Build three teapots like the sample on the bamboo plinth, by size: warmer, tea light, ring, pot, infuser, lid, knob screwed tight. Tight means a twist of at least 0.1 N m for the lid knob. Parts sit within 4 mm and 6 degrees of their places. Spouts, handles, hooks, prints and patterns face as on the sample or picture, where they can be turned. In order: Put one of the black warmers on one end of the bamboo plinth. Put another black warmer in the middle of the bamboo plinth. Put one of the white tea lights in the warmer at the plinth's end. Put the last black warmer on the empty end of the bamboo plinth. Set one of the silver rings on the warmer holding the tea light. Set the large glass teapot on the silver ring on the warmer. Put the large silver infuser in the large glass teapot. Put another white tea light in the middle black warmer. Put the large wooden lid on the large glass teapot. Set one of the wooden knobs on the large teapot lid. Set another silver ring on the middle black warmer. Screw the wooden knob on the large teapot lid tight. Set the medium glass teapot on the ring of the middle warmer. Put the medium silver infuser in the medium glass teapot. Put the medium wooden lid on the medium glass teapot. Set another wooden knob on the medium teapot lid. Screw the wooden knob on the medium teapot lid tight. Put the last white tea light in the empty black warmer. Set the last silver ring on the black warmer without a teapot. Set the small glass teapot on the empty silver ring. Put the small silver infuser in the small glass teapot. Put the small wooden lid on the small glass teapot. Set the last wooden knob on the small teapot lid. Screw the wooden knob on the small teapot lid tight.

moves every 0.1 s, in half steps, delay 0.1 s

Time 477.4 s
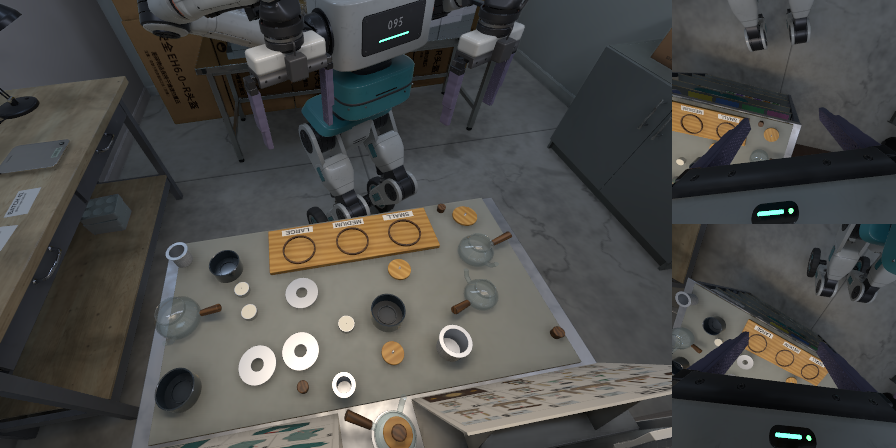C552 R476599388500600500585500553128e414552425 L572608415500600500585500553128e616553474

hold
B500500498
B501500493
B501500485
B502500477
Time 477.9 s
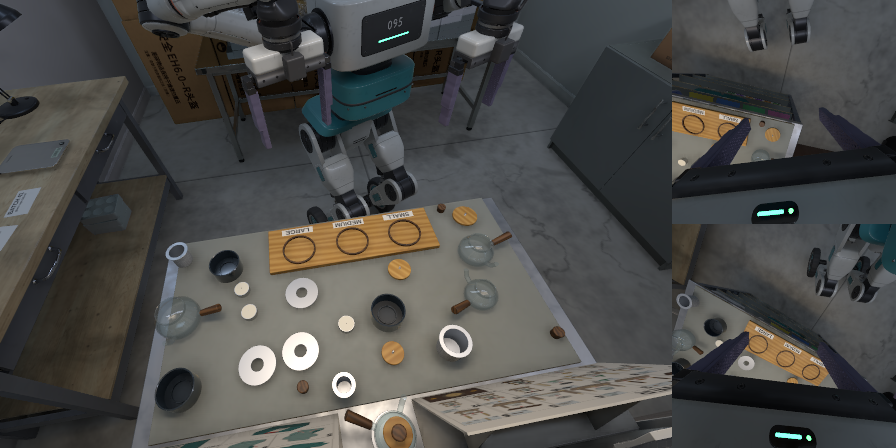C552 R475599388500600500586500552128e413552426 L570608414500600500586500552128e615553473

L498500499 B502500470
R498500499 B503500463
B504500456
B504500450
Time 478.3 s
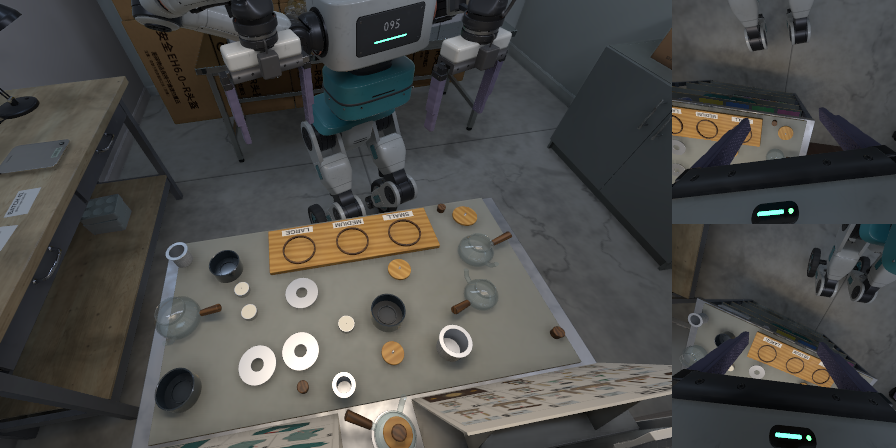C552 R463599392500600500590500543128e407552434 L561608407500600500590500543128e612553464

R499500502 B504500444
B505499439
L498500499 B506499434
B506500429
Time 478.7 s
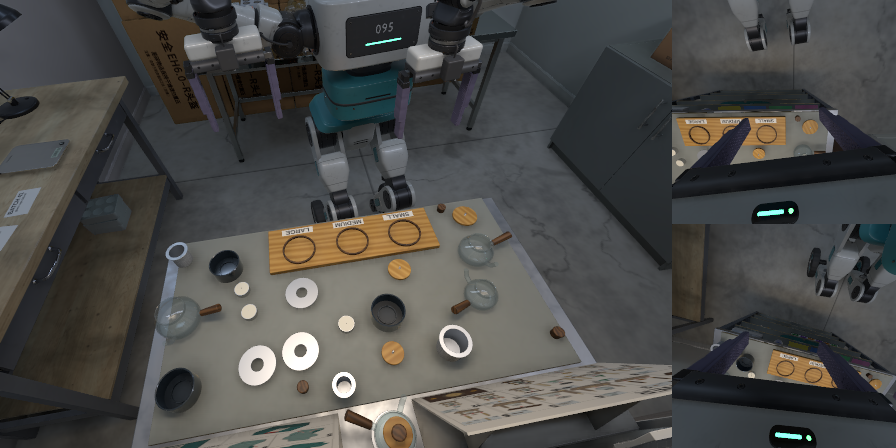C552 R444599401500600500596500526128e396552452 L543608399500600500596500527128e604553446

B506500425
B506500423
R498500499 B506499421
B507499419
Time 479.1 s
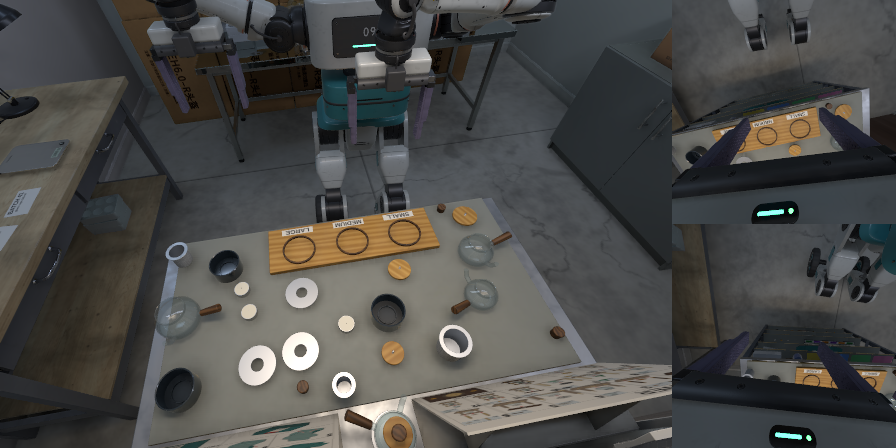C552 R423599418500600500600500504128e388552477 L518608393500600500600500504128e589553425

B507500417
B507500417
B507499417
B507499418
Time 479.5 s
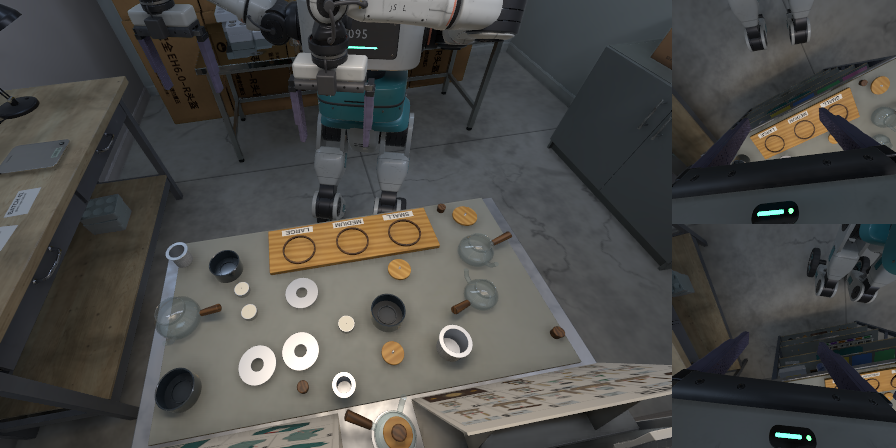C552 R404599441500600500598500478128e385552507 L491608393500600500598500479128e567553407

B506500420
B506500423
B506499426
B506499429
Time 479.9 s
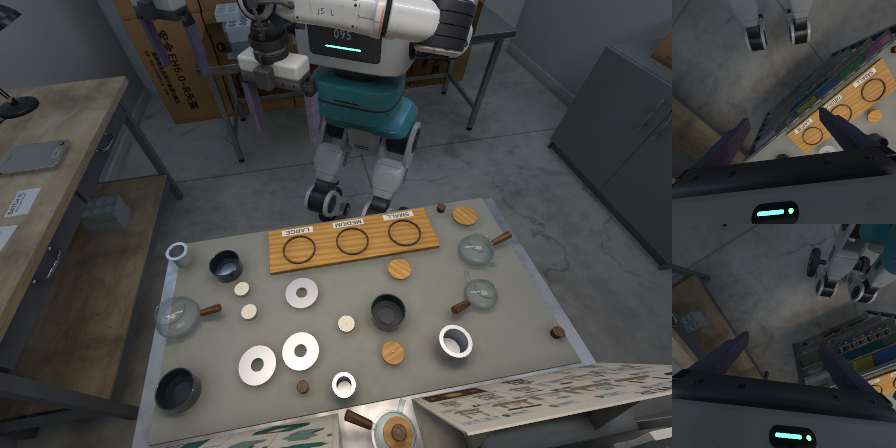C552 R392599467500600500590500455128e390552536 L465608400500600500590500456128e541553394

B505500434
B505500439
B505500444
L500500500 B504500449
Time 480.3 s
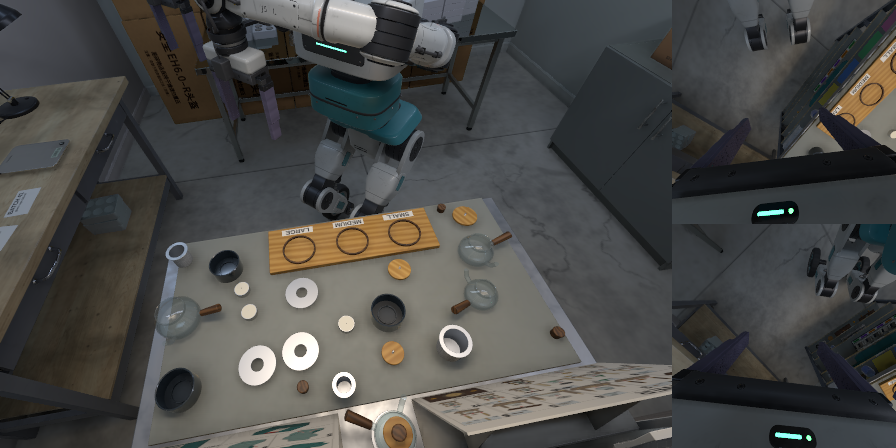C552 R387599490500600500579500439128e399552559 L445608410500600500579500439128e518553389

B503500456
R503500499 B503500463
R501500498 B503500469
L501500498 B502500476
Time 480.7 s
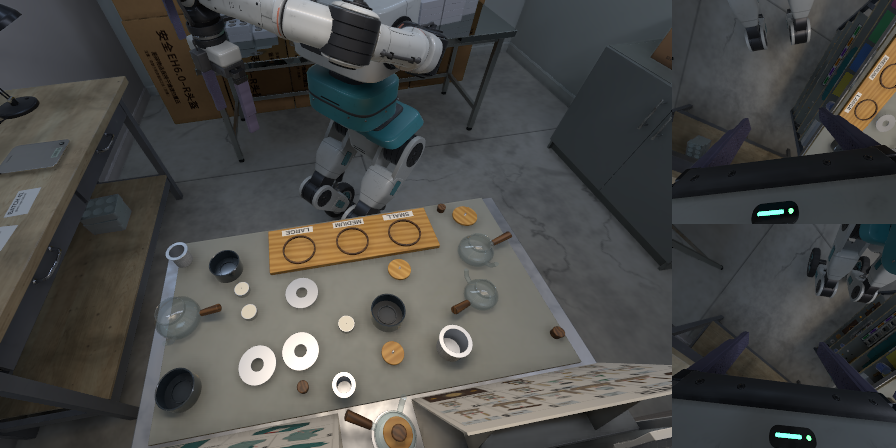C552 R387599505500600500570500429128e408552573 L434608418500600500571500429128e503553388

B501500484
R501500498 L503500499 B501500492
L501500498 B504500498
B515500500
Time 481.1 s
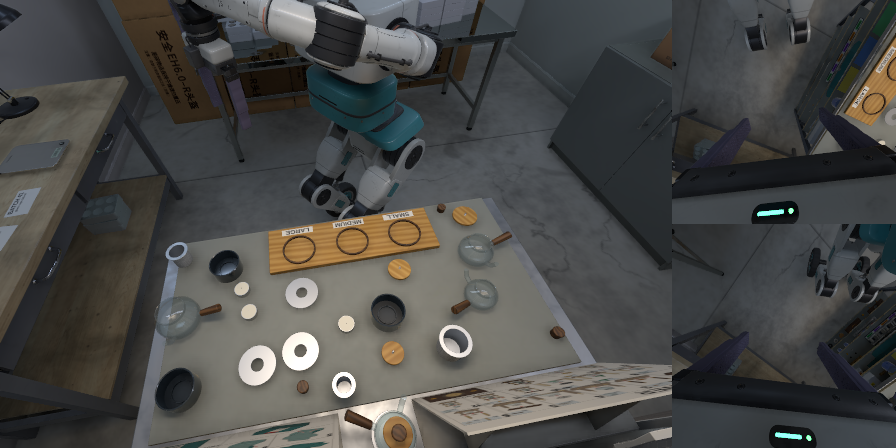C552 R387599510500600500567500426128e412552578 L430608421500600500567500426128e497553388

B531500500
B545500499
B553500499
B555500498
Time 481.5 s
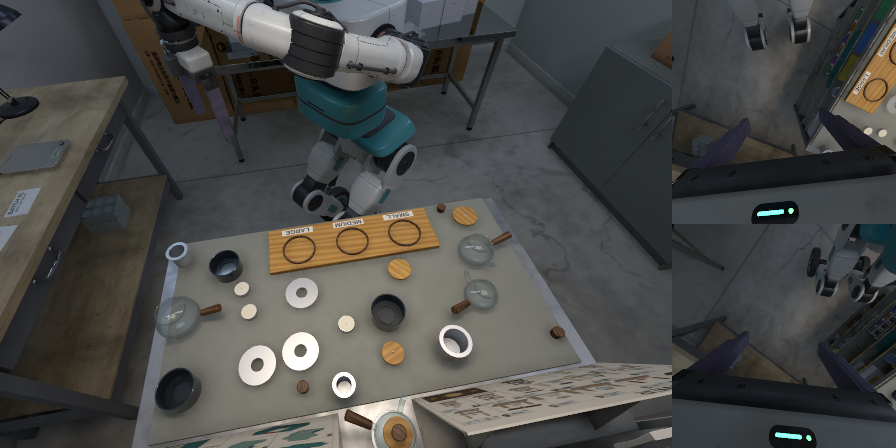C552 R376599500500600500567500426128e403552570 L419608411500600500567500426128e488553380

B551500498
B542500499
B528500500
B512500500
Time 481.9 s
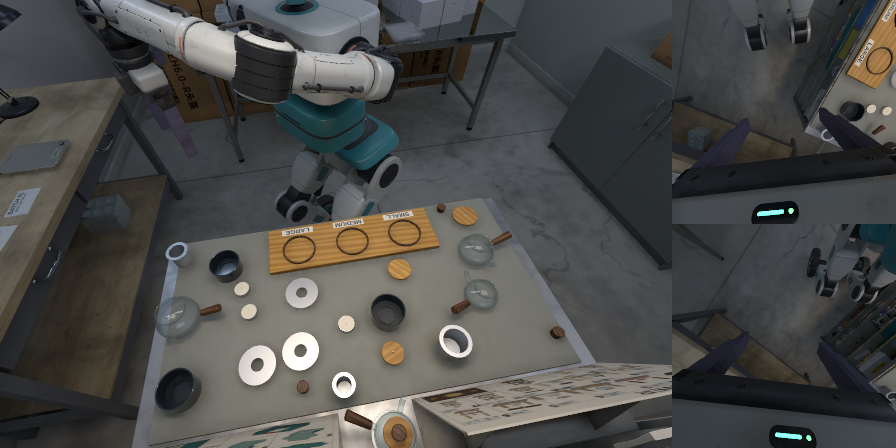C552 R360599486500600500567500426128e387552555 L403608397500600500567500426128e471553366

B501500504
B499500513
B502500523
B504500533
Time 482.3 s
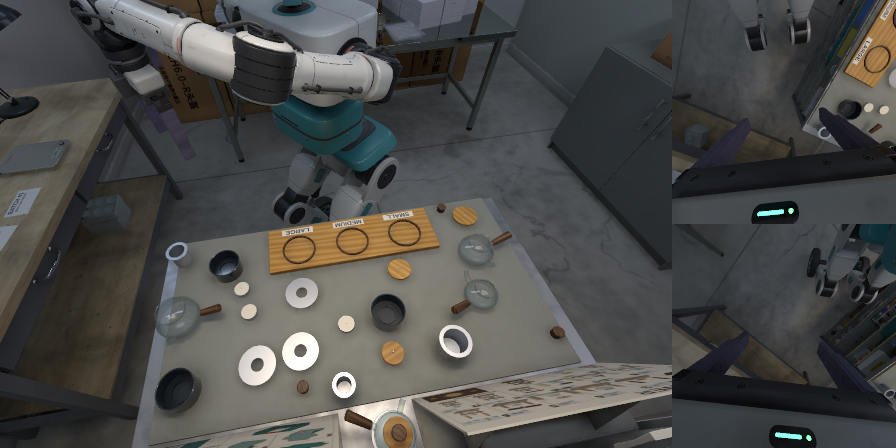C552 R359599482500600500569500427128e383552552 L404608394500600500569500428128e470553363

R499500497 L501500498 B505500541
L503500499 B506500550
R501500498 B508500557
B508500564
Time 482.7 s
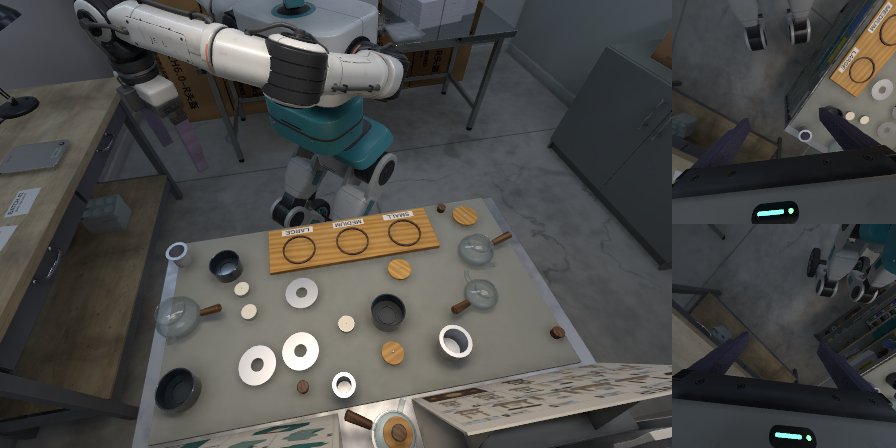C552 R356599463500600500578500437128e373551537 L414608382500600500578500438128e482553361

R501500498 B508500569
B509501574
B509501577
L501500498 B509501579
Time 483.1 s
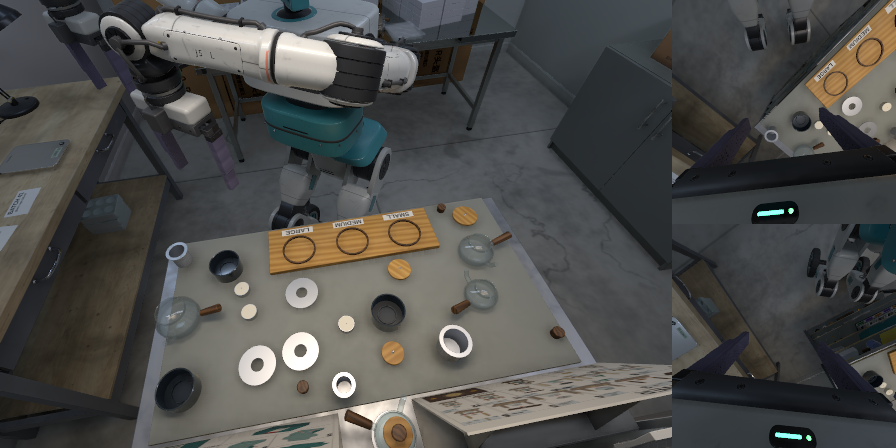C552 R358599433500600500590500456128e359551509 L431608366500600500590500456128e502553360

R500500500 B509501580
B510500579
B509500577
B509501574
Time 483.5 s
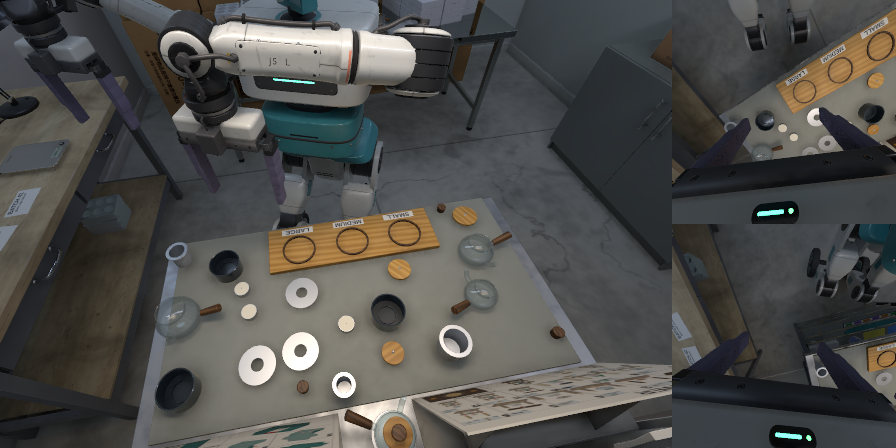C552 R368599400500600500598500479128e350551474 L455608353500600500598500479128e526553364

B508501570
B508500565
B507500559
B506500551
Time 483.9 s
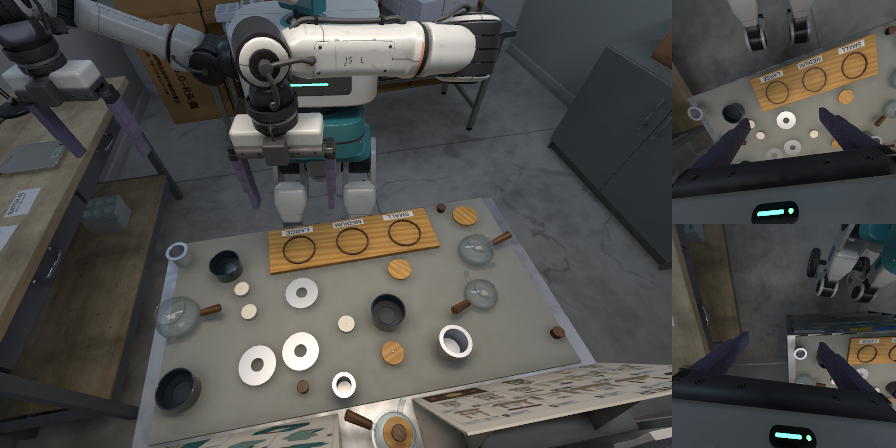C552 R384599372500600500600500502128e350551436 L480608346500600500600500502128e549553374

R499500502 B505501542
B504501534
L497500501 B503500525
B501500515
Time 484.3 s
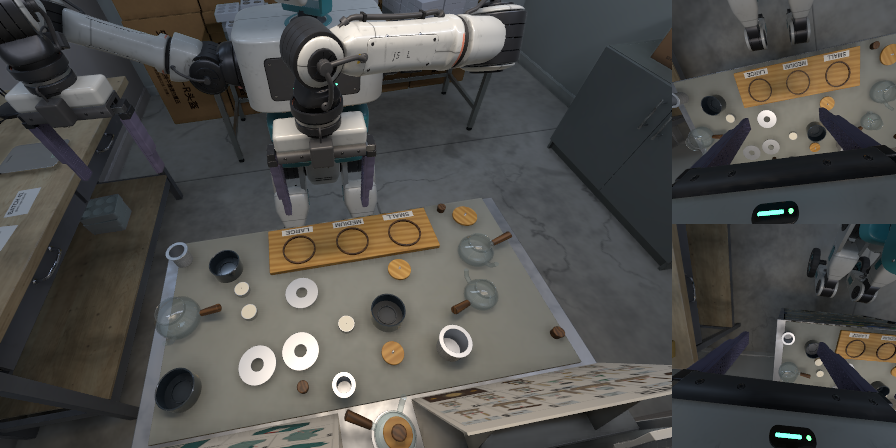C552 R394599361500600500599500512128e353551423 L492608345500600500599500512128e556553380

R497500501
hold
hold
hold
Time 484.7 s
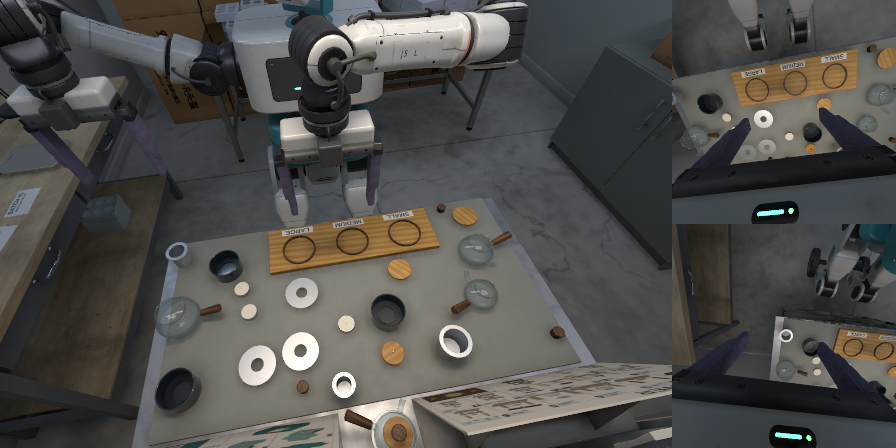C552 R395599360500600500599500513128e354551419 L493608345500600500599500514128e558553381

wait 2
L499500497
L499502491496500501500
L498504480491498503500
L498504470486498504500
